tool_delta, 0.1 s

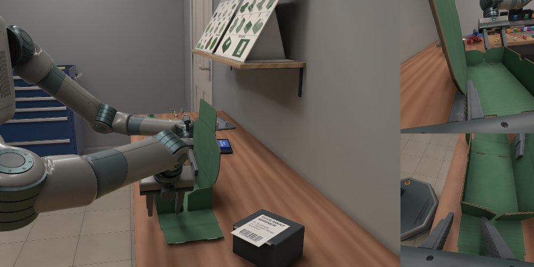R -100 465 903, -12 83 55, 98 1 20, 61. L -10 449 1143, 19 29 -94, -98 -5 -21, 3. Base. Camera 1298, 0 27 96, 100 1 0

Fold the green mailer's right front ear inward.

R533503507499501500501 L499501501499500501498 B500500500
